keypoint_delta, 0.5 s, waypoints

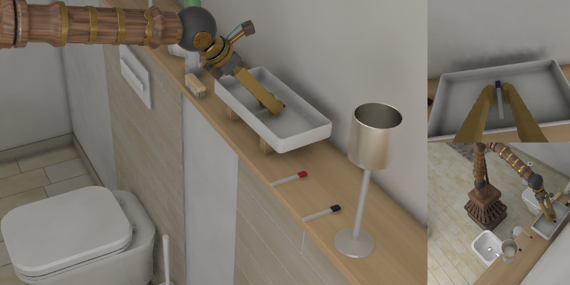R 143 852 1347, 56 77 32, 49 0 -87, 20. Camera 934, 1 59 81, 100 -1 0

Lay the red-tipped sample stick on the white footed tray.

R504462464502499498501499497
